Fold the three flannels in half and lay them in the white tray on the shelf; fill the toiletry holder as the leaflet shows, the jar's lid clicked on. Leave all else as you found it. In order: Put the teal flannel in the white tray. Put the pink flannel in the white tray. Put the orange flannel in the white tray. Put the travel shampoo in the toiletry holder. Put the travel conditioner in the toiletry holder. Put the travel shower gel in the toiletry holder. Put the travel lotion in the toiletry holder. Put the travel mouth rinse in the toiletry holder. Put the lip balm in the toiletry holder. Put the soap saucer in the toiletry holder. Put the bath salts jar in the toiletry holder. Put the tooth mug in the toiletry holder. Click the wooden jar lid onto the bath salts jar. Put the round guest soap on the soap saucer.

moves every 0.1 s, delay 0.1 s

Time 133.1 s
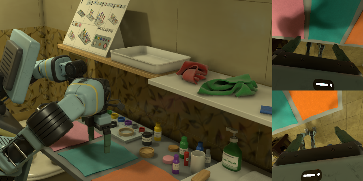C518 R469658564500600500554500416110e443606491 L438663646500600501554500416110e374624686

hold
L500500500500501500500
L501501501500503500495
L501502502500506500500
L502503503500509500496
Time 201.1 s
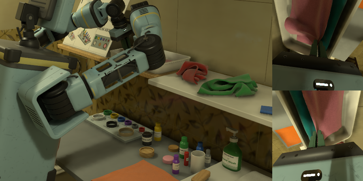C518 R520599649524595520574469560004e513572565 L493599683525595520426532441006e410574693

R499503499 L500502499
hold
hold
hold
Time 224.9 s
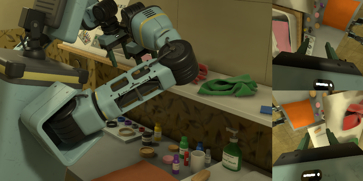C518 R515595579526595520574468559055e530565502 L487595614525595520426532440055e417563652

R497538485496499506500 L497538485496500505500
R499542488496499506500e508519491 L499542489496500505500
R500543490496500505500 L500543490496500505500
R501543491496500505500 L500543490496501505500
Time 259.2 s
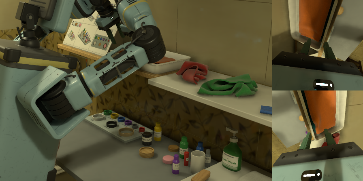C518 R510582640535589528569455556044e512564557 L482582674535589528430545444044e402564694

R498494497 L498495497
R500498499 L500498500
hold
hold
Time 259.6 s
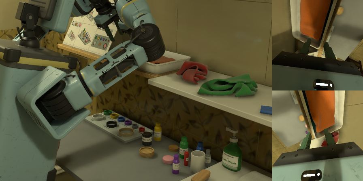C518 R509580639535589529569455556044e511563556 L481580673536589528431545444044e401563694

R499501497501502500500 L497501499
R500501493501504501503 L495502499499499499506
R500502488502507503500 L491504499497498498500
R500504483503510504500e505500484 L487505499497498498506
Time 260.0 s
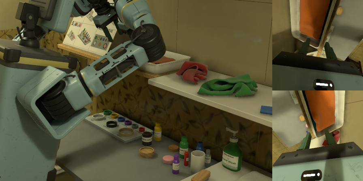C518 R509580637535589528572455552047e512563555 L479580673536589528432546443050e400563694

R500505479504512504500e504496478 L484506499496498498500
R499505476505513505503e503494473 L482507497495498498506
R499506475505514505500e503498474 L481507497495497497500
R499506475505514505500e505502477 L481508498495497497506e482506512
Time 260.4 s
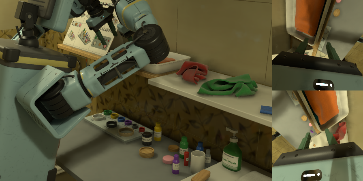C518 R508582627535589528583457534050e513561546 L472583672539589523435545438061e394565699

R500507474504514506500e505505478 L481509499495497498500
R499501475505514505504 L481503498496498497506
R500507475504515505500 L481508497495498498500
R500506475505515505500 L481507498495497497504
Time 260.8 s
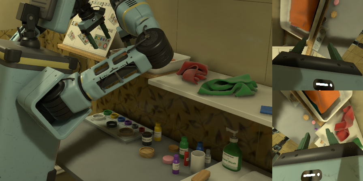C518 R508585616534590527592462512054e515563535 L464586671542589519440543432073e386568704

R501506476505514505500 L482507500495497497500
R503506478505514504500 L483508501494497498504
R505507480505514503500 L485507502494497498500
R506508481505515502503 L486507504494497498503
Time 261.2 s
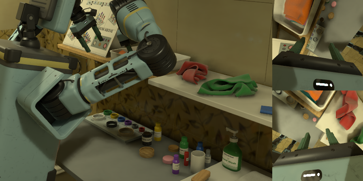C518 R509587606535590527594468488054e516566525 L456590671545588513445539426081e378573708

R507508482504515502500 L487508504493497498500
R508508482504515502500 L487508505493496499503
R508509482505515502500 L487507505493496499500
R508509482505515502500e499507480 L487507504493497498504
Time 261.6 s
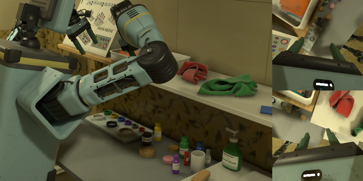C518 R512591597538589525589472464057e517569517 L450593673547588507450533420087e369577711

R508508482505515501500e498506481 L487508505493497498500
R508508482505515501500e497506482 L487507505493496498503
R508509482505515502500 L487508505493496498500
R508508482505515502500 L488506505493497498503
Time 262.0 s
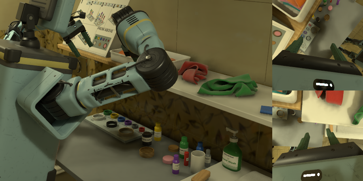C518 R516595589542588523578478442057e516572509 L444596675550587500456525414094e360583712

R508507482505515501500 L488506505493497498500
R508509482504515501500 L487508505493496498503
R508509481505514502500 L487507505493496498500e475509497
R508509482505514502503 L487507505493497498503e476507495
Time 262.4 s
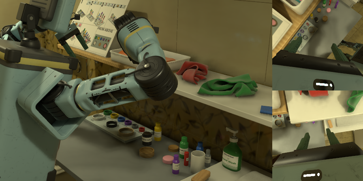C518 R519599581545587520563484424057e515576502 L438599678553585494462517409100e350588712

R508508482505515501500 L488507505494497498500
R508510482505515501500 L488509506493496498504
R508508482505515501500 L487507506493496498500
R507508482504515502500 L487506505493497498500
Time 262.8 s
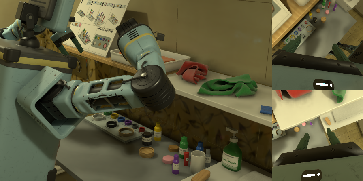C518 R523603573547586516544492411060e513581494 L433603680556582488467509406107e339592710

R506507483504513502500 L489506504494497498500
R506507486504511501500 L491505504495497499503
R504505490503508500500 L494503503497498499500
R503503494501505500500 L496502502498499499500
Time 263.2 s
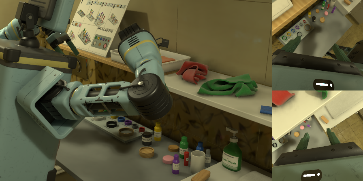C518 R525606566549587513527499404060e511585488 L428605682559579484472501404110e330596707

L498502501
R500500500500501501500 L499501500
R500500500
hold
